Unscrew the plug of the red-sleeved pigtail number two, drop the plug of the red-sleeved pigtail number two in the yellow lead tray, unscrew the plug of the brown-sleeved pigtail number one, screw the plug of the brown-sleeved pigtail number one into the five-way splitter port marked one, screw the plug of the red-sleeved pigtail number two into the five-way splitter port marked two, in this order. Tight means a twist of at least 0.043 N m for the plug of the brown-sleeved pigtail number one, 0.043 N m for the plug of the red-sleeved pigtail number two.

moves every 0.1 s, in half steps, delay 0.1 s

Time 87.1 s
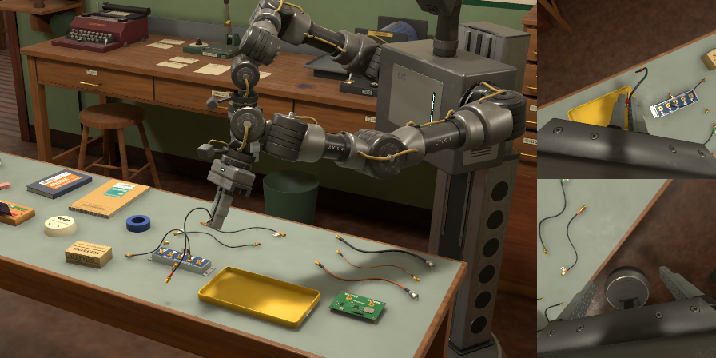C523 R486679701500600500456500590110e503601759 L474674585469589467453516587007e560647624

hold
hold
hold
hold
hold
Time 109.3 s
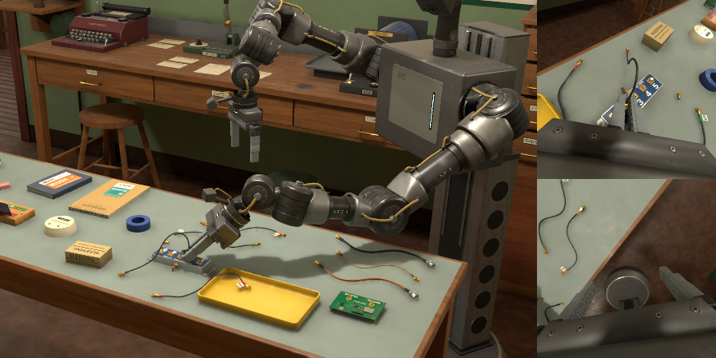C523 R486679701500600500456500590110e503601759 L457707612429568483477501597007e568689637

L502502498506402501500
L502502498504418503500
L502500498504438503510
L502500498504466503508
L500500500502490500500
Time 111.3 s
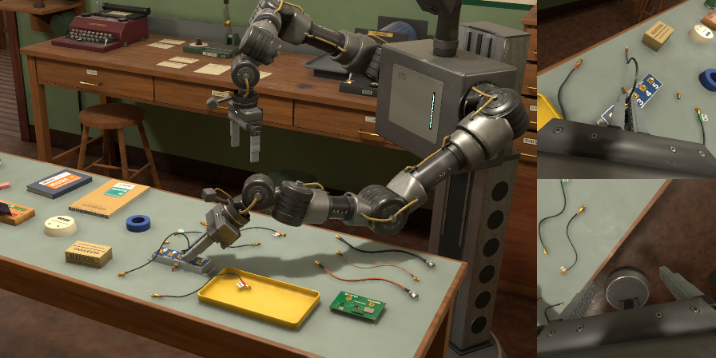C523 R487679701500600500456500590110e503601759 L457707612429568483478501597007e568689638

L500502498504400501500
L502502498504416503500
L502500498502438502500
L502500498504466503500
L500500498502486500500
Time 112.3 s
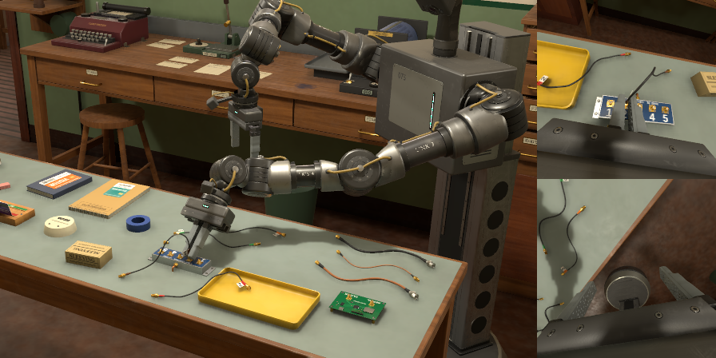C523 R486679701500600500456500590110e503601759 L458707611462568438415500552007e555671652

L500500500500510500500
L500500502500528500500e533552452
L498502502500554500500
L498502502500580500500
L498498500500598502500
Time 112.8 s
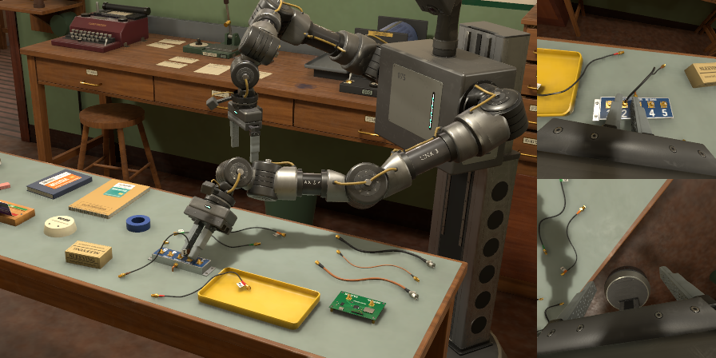C523 R486679701500600500456500590110e503601759 L457707612452568445425500566015e560679645

L500496500500604502500
L500498502500594502500
L499500506500576502500
L499500506500550502485
L501498504502526500500
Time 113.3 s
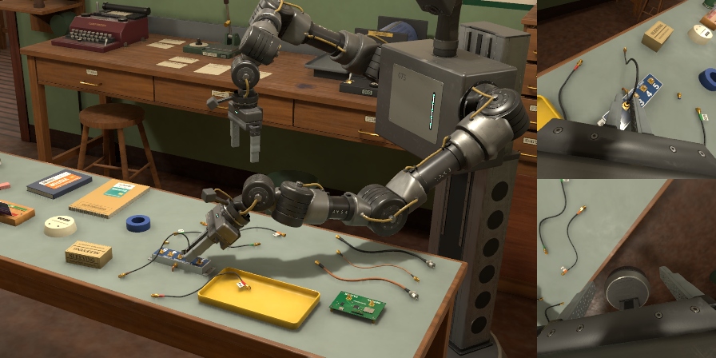C523 R486679700500600500456500590110e503601759 L457707612427568493491500600015e567687637

L502500502502498500500
L500498500502474500500
L499498496500446500500
R500500500 L499498496500420500500
L501500496502404500500
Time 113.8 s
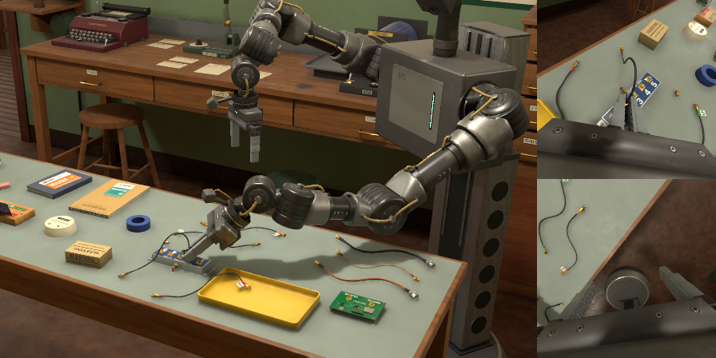C523 R487679701500600500456500590110e503601759 L457707612428568489485500599007e568688638

L500502498504396501500
L502502498504408501500
L502502498504426503500
L502500498504452503510
L502500498502478502508
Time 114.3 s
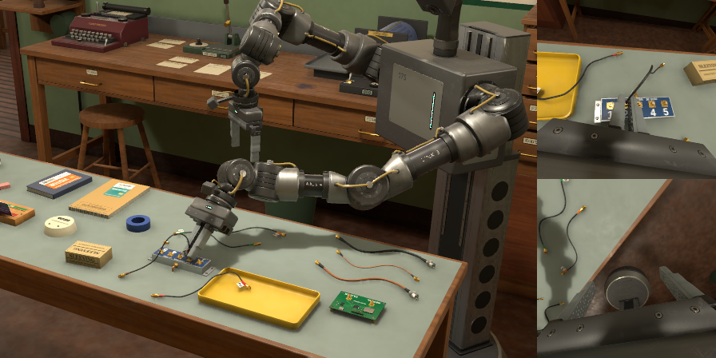C523 R487679701500600500456500590110e503601759 L457707611456568441420500560007e558676648

L500500500502504500500
L500500500502528500500
L498500502502554500500e552578435
L497502504500580500500
R500500498 L498498502498598502500
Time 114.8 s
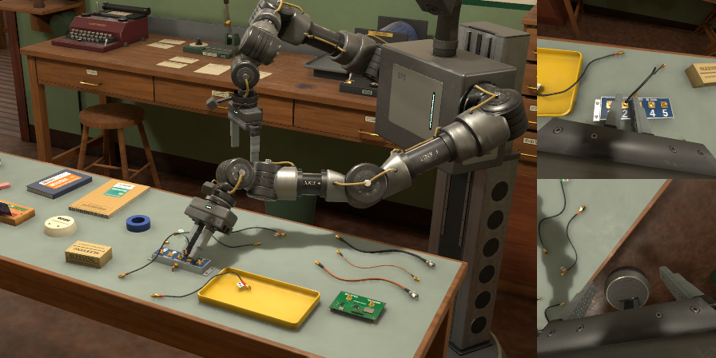C523 R486679701500600500456500590110e503601759 L457707612448569449430499571015e563684642

L498498500498604502500
L500498500500596502500
L499500506500576502500
L498500508502550502485
L501500506
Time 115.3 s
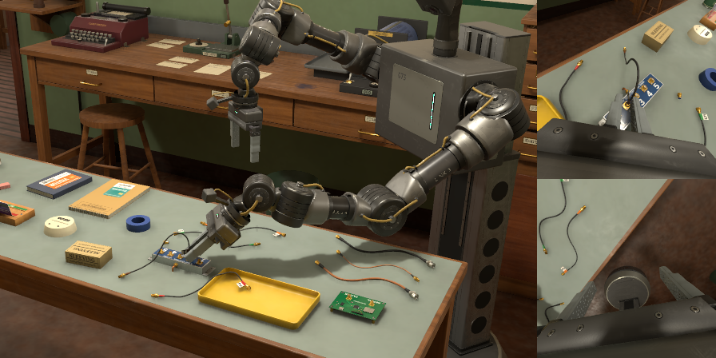C523 R486679700500600500456500590110e503601759 L457707612427568493491500600015e567687638

L502498502502498500500
L500498498500474498500
L501498496500446498500
L501498496502420500500
R500500500 L501500496502404500500
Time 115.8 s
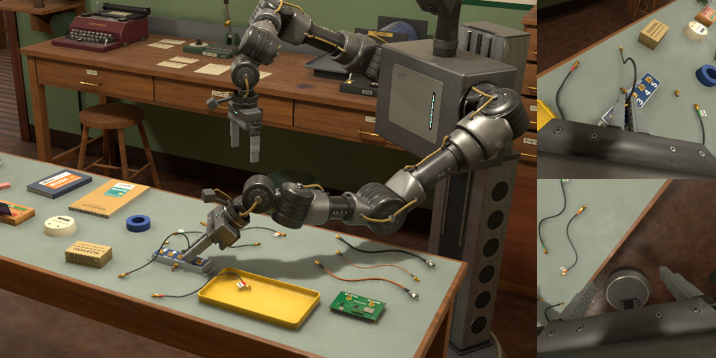C523 R486679701500600500456500590110e503601759 L457707612428568488485500599007e567688639

L502502498504398501500
L502502498504406501500
L502500498504428503500
L502500498504454503510
L502500500502478502508
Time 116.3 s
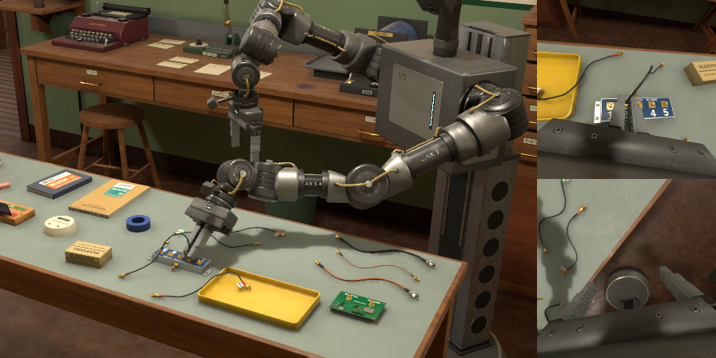C523 R486679701500600500456500590110e503601759 L457707611458568440418500557007e556672651

L500500500502504500500
L500500502502528500500
L497502504502554500500e555582434
L497502504500580500500
L498498502500596500500
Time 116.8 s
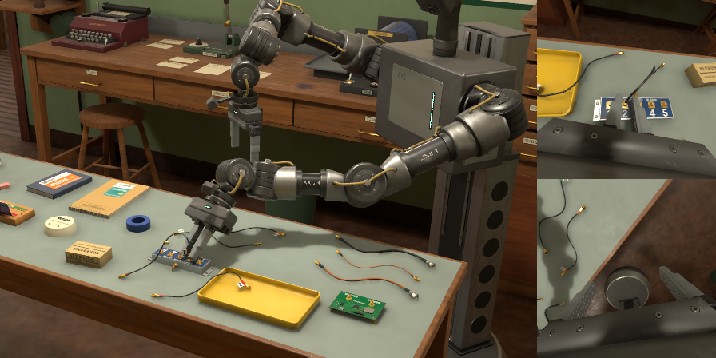C523 R486679701500600500456500590110e503601759 L457707612448569449430500571015e563684643

L500496498500604502500
L500498500500594502500
L499500504500576502500
L498498508502550502485
hold
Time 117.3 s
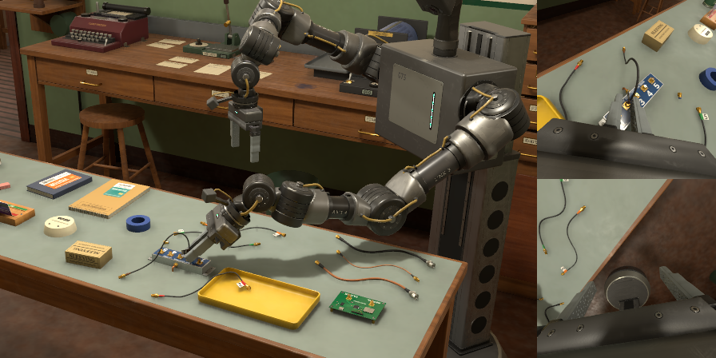C523 R486679701500600500456500590110e503601759 L457707612427568493491500600015e567687639

L502500502502498500500
L500500500500474500500
L501500496500446498500
L501500496502422498500
L501502496502404500500
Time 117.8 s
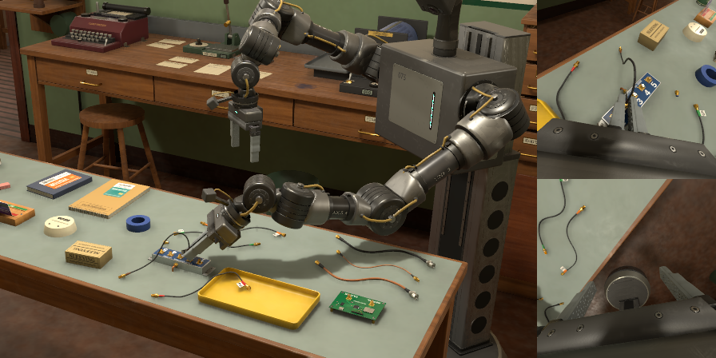C523 R487679701500600500456500590110e503601759 L457707612428568488484500599007e567689640

L500504498502398500500
L502504498504408503500
L502502498504426503500
L502502498504452503500
L502502498504476501500
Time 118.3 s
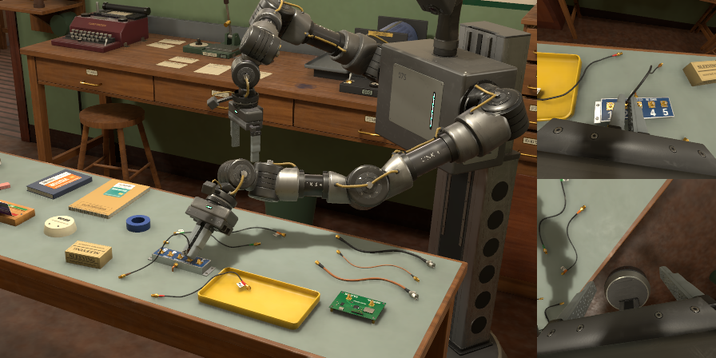C523 R487679701500600500456500590110e503601759 L457706611458567439418500557007e556672651

hold
hold
hold
L500502500500500500510
L500502500500504500508
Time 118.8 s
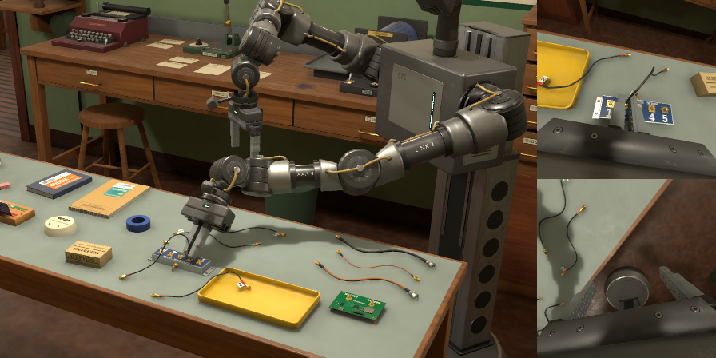C523 R486679701500600500456500590110e503601759 L458706611461568438415499552007e555671653

L500502502500520500500
L498502502500540500500
L498502502500566498500
L498498502500588500500e564588446
L498496500500602502500
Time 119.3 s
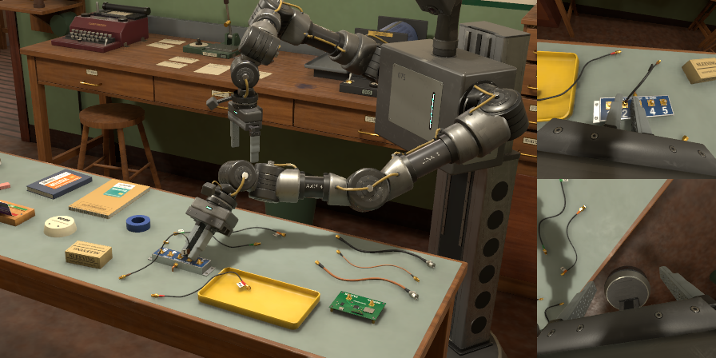C523 R486679701500600500456500590110e503601759 L457707612448569449430500571015e561681645

L500496498500602502500
L500498502500586502500
L499498506500564502485
L498498508502538502500
L502498502502512500500
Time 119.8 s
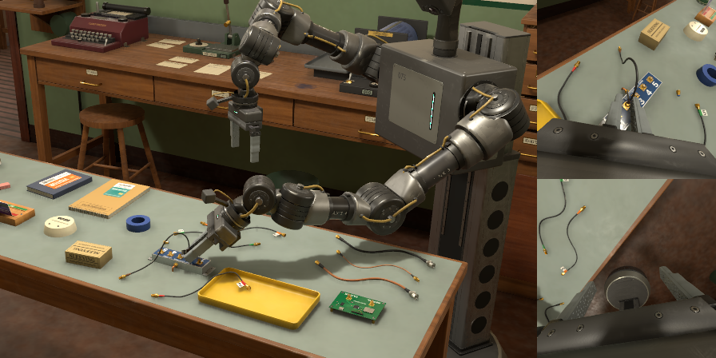C523 R486679701500600500456500590110e503601759 L457707612427568499499500600008e566685638

L500498498500484500500
L501498496500460500500
L501498496500432500500
L501498496502410500500
L500500498504398501500
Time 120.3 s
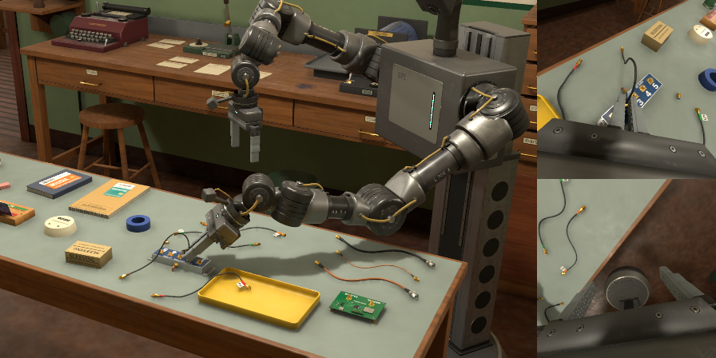C523 R487679701500600500456500590110e503601759 L457707612430568478470501595007e567690641

L502502498504400501500
L502500498504418503500
L502500498504440503510
L502500498504466501508
L502500500502490500500
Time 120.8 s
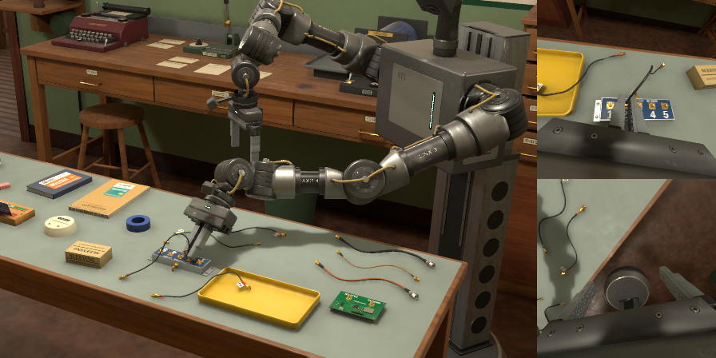C523 R486679701500600500456500590110e503601759 L457707611460568438416500554007e555671653

L500500502502518500500
L498502502502540500500
L497500504502568500500
L497500504500590500500e567594445
L500498500498602502500
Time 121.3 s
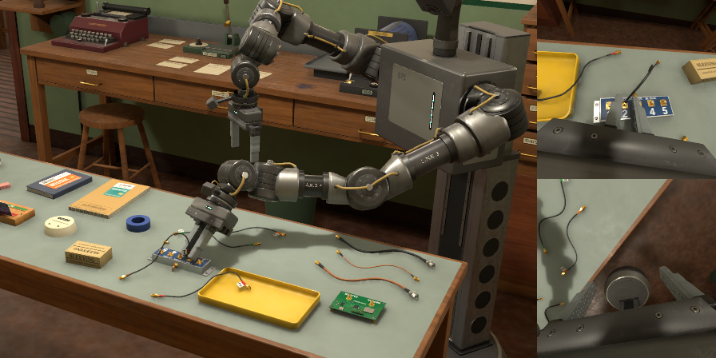C523 R486679701500600500456500590110e503601759 L457707612448569449430499571015e561681646

L500496498498602502500
L500498502500586502500
L498500508502564502485
L498500508502536502500
L499500506502512500500
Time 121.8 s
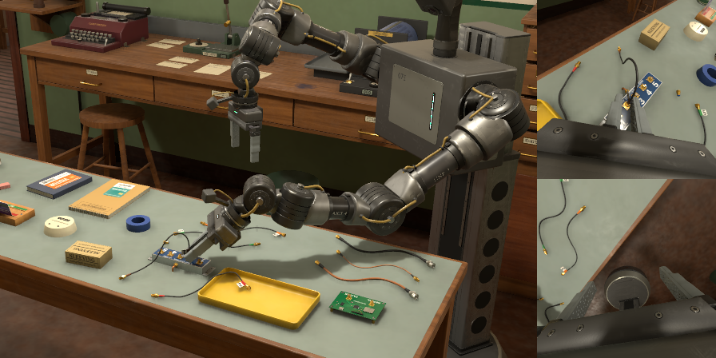C523 R486679701500600500456500590110e503601759 L457707612427568496495500600015e566687639

L500498498500484500500
L499498496500460500500
L499498496500432500500
L501498496502412500500
L500500498504400501500
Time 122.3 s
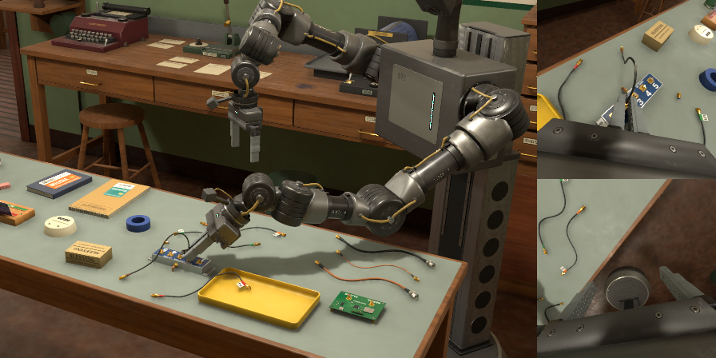C523 R487679701500600500456500590110e503601759 L457707612431568477470501595007e567690642

L500502498506400501500
L502500498504416503500
L502500498502438502510
L502500498502466502508
L500500500502492500500
